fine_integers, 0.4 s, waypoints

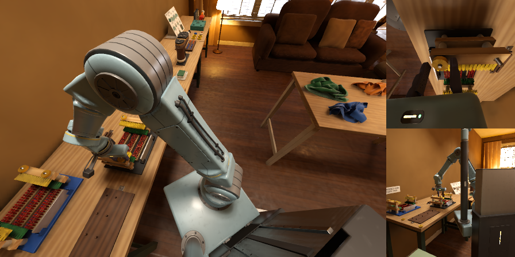R 356 338 942, 0 0 -100, 46 89 0, 41. Camera 4 150 1464, 52 -28 -81, -47 -88 0
35595,33849,94163,7485,30477,-4,4088

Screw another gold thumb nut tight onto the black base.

33780,33787,94160,-7391,30524,-39,4088
